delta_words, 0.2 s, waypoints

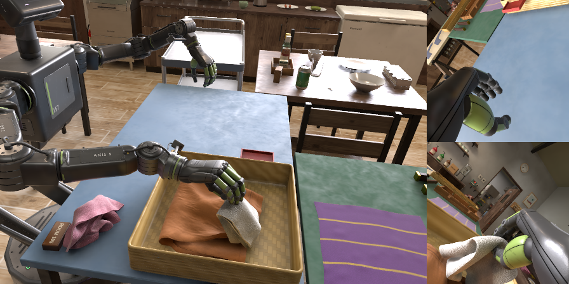R 76 531 623, 65 71 -26, 70 -70 -13, 6, tips 12 41 122, 22 61 125, 4 63 125, -12 58 122, -28 59 109. L -27 517 1321, -1 100 1, -77 -1 64, 41, tips 15 -19 124, 21 -75 125, 4 -75 125, -12 -76 122, -28 -77 109. Base. Camera 667, 3 52 85, 100 -5 0

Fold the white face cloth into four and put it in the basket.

R left 4 down 4 tipleft 1 close 6t505511496i499492498m500496498r500499500 L right 0 tipaway 0 open 1t500500500i500500500m500500500r500501500l500500500 B500500500
